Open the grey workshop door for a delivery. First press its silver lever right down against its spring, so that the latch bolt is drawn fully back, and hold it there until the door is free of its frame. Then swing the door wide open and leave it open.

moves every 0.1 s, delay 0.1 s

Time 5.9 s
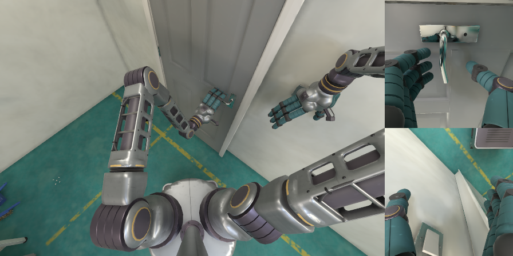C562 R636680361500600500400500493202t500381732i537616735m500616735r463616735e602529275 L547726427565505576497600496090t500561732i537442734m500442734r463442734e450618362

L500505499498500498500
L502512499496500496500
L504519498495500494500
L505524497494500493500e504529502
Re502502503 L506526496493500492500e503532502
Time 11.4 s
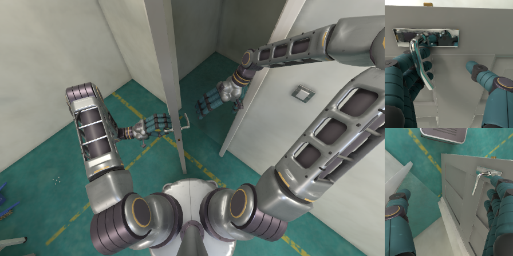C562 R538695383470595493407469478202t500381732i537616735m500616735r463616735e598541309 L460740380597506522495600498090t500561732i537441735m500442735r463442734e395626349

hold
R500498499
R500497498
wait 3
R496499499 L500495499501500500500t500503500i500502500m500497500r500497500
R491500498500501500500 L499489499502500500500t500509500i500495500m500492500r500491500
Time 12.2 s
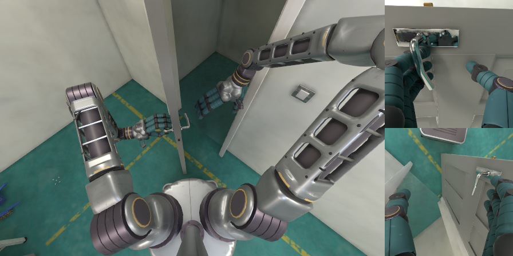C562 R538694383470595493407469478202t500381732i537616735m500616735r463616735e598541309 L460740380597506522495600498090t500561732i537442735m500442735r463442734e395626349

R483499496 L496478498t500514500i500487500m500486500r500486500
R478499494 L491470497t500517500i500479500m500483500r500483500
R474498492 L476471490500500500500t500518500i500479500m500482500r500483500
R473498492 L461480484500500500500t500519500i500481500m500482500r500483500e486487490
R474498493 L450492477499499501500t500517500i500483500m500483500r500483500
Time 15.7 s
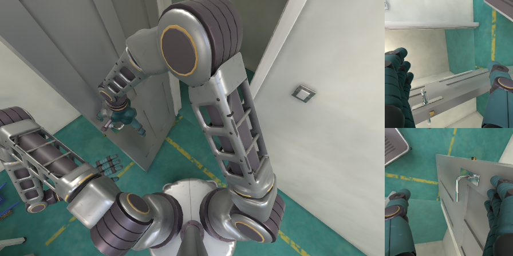C562 R403695361473596512413471540202t500381732i537617734m500617734r463617734e503540310 L386742304576542549464591478202t500620732i537384735m500383734r463383735e355612310

R446498513502508502500
R448499515502508502500i500502500
R450499516502508502500
R455498516502507502500
R459498516502507502500
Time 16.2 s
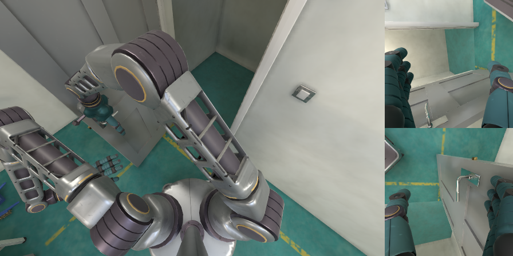C562 R376695368476596515420472553202t500381732i537617735m500617734r463617734e481554308 L387742304576542549464591478202t500620732i537384735m500383734r463383735e355612310

R464498515502506503500i500499500
R467499514502505503500
R472498514503504503500
R475498513502504502500
R479498511502504502500
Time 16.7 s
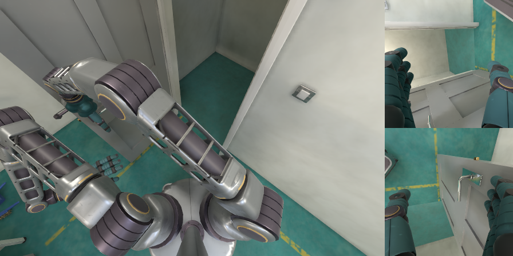C562 R357695375478596518427471561202t500381732i537617735m500617734r463617734e467569308 L387742304576542549464591478202t500620732i537384735m500383734r463383735e355612310

R483498510502503502500
R487498508502502502500
R490498506501502502500
R494498503
R496498502501501501500
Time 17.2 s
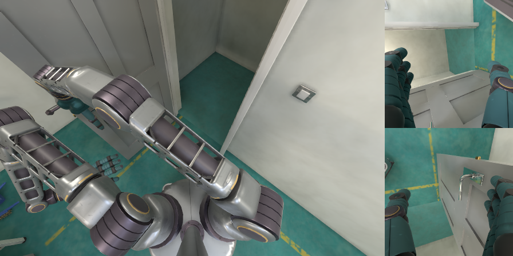C562 R348694380478596520430470565202t500381732i537617735m500617734r463617734e461580309 L387742304576542549464591478202t500620732i537384735m500383734r463383735e356612310

hold
hold
hold
R502498499
hold
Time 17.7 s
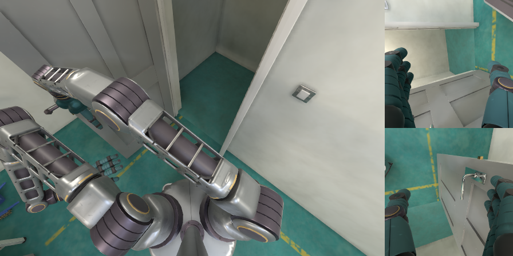C562 R346695381478595521431470566202t500381732i537617735m500617734r463617734e460581309 L387742304576542549465591478202t500620732i537384735m500383734r463383735e356612310

R502498499 L502499499
R503498499
hold
L502498500
hold
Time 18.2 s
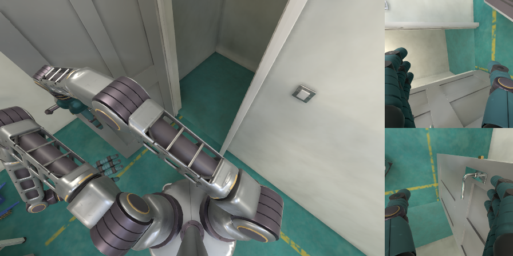C562 R347695381478595521431469566202t500381732i537617735m500617734r463617734e460580309 L387742304576542549465591478202t500620732i537384735m500383734r463383735e355612310

hold
R507497495
R515497491500499500500
R530496487
R543497485
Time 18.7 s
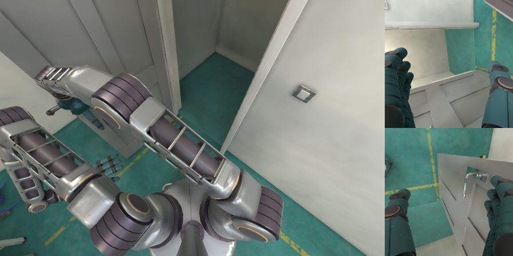C562 R350695379477595521431469565202t500381732i537617735m500617734r463617734e462577308 L388742304576542549465591478202t500620732i537384735m500383734r463383735e356612310

R554497484500500500500
R557497483
R555498483
R549498484
R537499488
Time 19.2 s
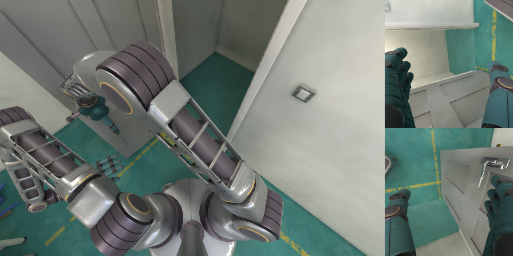C562 R375694372475594523431466564202t500381732i537617735m500617734r463617734e477554303 L387742304576542549465591478202t500620732i537384735m500383734r463383735e355612310

R524499492
R511499496
hold
hold
hold
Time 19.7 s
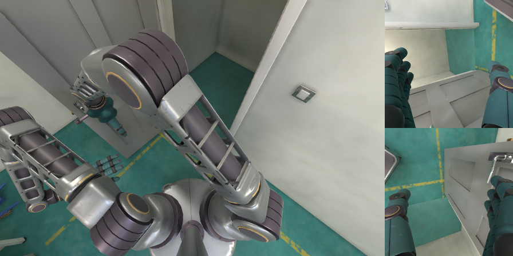C562 R384694369477595522431468565202t500381732i537617735m500617734r463617734e483548302 L387743304576542549465591478202t500620732i537384735m500383734r463383735e355612310

hold
R502498499
hold
hold
hold
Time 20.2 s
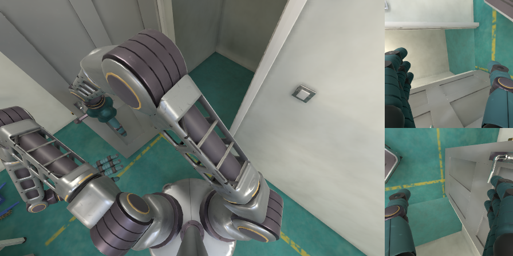C562 R384694369478595521431469565202t500381732i537617735m500617734r463617734e483548302 L387742304576542549465591478202t500620732i537384735m500383734r463383735e355612310

hold
hold
hold
hold
hold
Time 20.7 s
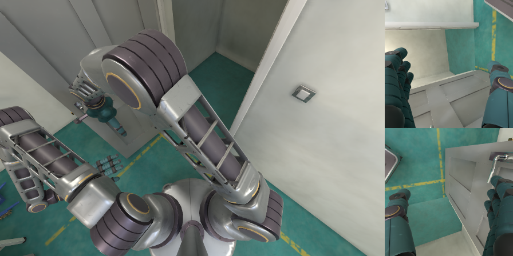C562 R384694369478595521431469565202t500381732i537617735m500617734r463617734e483549302 L387742304576542549465591478202t500620732i537384735m500383734r463383735e355612310

done
